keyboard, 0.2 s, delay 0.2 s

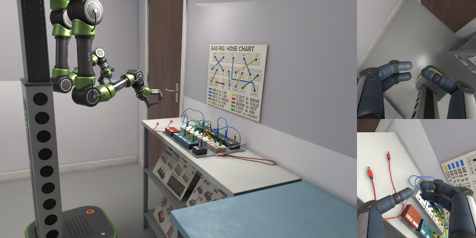R -105 314 1685, 80 47 37, 56 -80 -22, 14, tips 0 -16 127, 12 15 129, -12 15 129. L -497 276 1943, -9 94 33, 86 24 -44, 16, tips 0 17 130, 12 -16 131, -12 -16 130. Base. Camera 1334, 1 24 97, 100 -3 0

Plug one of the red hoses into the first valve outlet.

R> a2 f4 w7 k4 q9 l6 z2 thumb 0 -6 4 index 0 5 2 middle 0 5 2
